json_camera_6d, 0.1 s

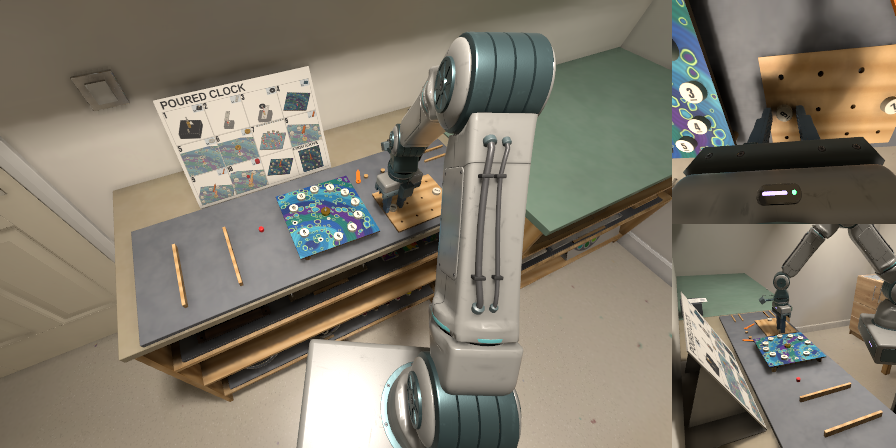R 161 -52 858, 0 60 80, 91 -34 26, 34. Base. Camera 696, 0 -59 -80
{"arm": {"position": [0.161, -0.052, 0.858], "rotation": [-0.423, -0.723, 0.546, 0.906, -0.337, 0.256], "gripper": 0.034}, "base": [0.000, 0.000, 0.000]}

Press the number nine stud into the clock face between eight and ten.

{"arm": {"position": [0.161, -0.053, 0.857], "rotation": [-0.422, -0.724, 0.545, 0.906, -0.337, 0.255], "gripper": 0.015}, "base": [0.000, 0.000, 0.000]}
